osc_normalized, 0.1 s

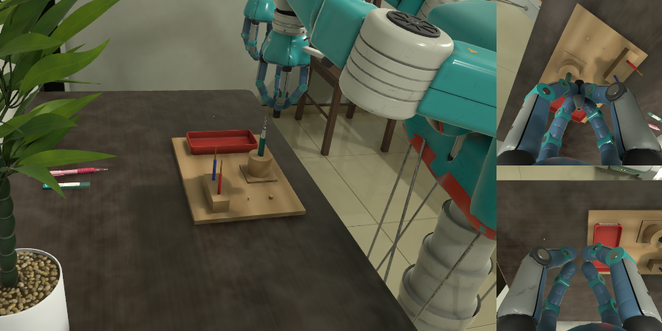R 446 -272 202, -1 -1 -100, 55 84 -1, 13, tips 0 -13 123, 13 0 123, 0 13 123, -13 0 123. L 433 -30 195, 1 0 -100, 4 100 0, 7, tips 0 11 122, 11 0 122, 0 -10 123, -10 0 122. Base. Camera 570 714 516, -11 -85 -52, -99 7 10

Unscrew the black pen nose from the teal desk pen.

[0.001, 0.109, 0.000, 0.000, 0.000, 0.000, 0.80, 0.000, 0.000, 0.000, 0.000, 0.000, 0.000, 0.000, 0.000, 0.000, 0.000, 0.000, 0.000, -0.036, 0.167, 0.002, -0.003, -0.003, -0.059, 1.00, 0.000, 0.000, 0.000, 0.000, 0.000, 0.000, 0.000, 0.000, 0.000, 0.000, 0.000, 0.000, 0.000, 0.000, 0.000]
